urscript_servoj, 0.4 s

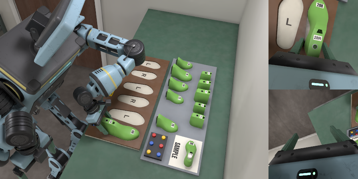R joints 159 69 -96 111 -65 113 -134, 401 -372 298, 0 0 -100, 0 100 0, 110. L joints 122 7 -105 122 -120 95 128, 404 1 35, 49 9 -87, 18 -98 0, 64. Torso joints 356. Base. Camera 851 -580 1099, -31 59 -74, 88 47 0
servoj([2.7796, 1.2127, -1.6744, 1.9396, -1.1408, 1.9688, -2.3390]) # right
rq_move(0) # right
servoj([2.1282, 0.1220, -1.8263, 2.1363, -2.1001, 1.6639, 2.2289]) # left
rq_move(107) # left
set_torso([0.356])
set_base([0.000, 0.000, 0.0000])

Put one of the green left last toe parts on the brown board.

servoj([2.7810, 1.2126, -1.6735, 1.9389, -1.1399, 1.9702, -2.3389]) # right
servoj([2.1479, 0.1228, -1.8200, 2.1409, -2.0804, 1.6605, 2.2307]) # left
rq_move(102) # left
set_base([0.000, 0.000, 0.0001])
